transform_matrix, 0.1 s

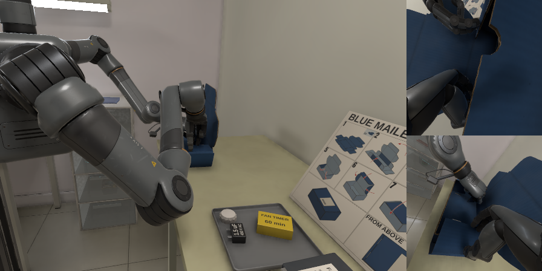R 501 8 89, -3 -3 -100, 69 72 -4, 46, tips 17 16 124, 26 79 125, 6 78 125, -13 40 67. L 607 175 38, 62 18 -77, -58 76 -29, 0, tips 10 -36 107, 24 -47 107, 6 -45 64, -14 -43 57. Base. Camera 74 -711 407, 52 79 -32, 84 -53 4
right matrix: -0.723 0.690 -0.026 0.501 0.691 0.723 -0.029 0.008 -0.001 -0.039 -0.999 0.089; gripper: 0.046; thumb: 0.017 0.016 0.124; index: 0.026 0.079 0.125; middle: 0.006 0.078 0.125; ring: -0.013 0.040 0.067
left matrix: -0.529 -0.582 0.617 0.607 -0.627 0.758 0.178 0.175 -0.571 -0.293 -0.767 0.038; gripper: 0.000; thumb: 0.010 -0.036 0.107; index: 0.024 -0.047 0.107; middle: 0.006 -0.045 0.064; ring: -0.014 -0.043 0.057
base: 0.000 0.000 0.000

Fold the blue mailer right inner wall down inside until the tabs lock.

right matrix: -0.794 0.607 -0.027 0.499 0.608 0.793 -0.025 0.003 0.006 -0.037 -0.999 0.085; gripper: 0.070; thumb: 0.016 0.003 0.123; index: 0.027 0.086 0.125; middle: 0.006 0.093 0.125; ring: -0.013 0.040 0.068
left matrix: -0.531 -0.583 0.615 0.607 -0.624 0.760 0.182 0.175 -0.573 -0.287 -0.768 0.035; thumb: 0.020 -0.055 0.097; index: 0.023 -0.029 0.090; ring: -0.013 -0.043 0.057
